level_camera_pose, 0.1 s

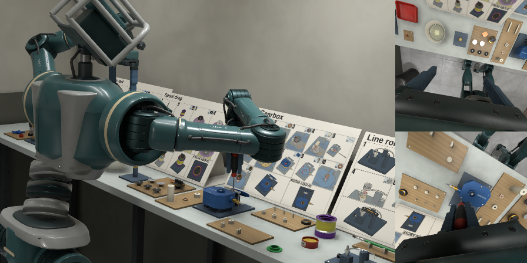R 133 481 1800, 1 100 1, -99 1 16, 20. L -232 285 2043, 0 100 0, 65 0 -76, 110. Base. Camera 1416, 1 20 98, 100 -5 0
R533620700501600501401501516020 L442571761500600500565500424110 B500500500

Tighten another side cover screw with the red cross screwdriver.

R533621700501600500422500562000
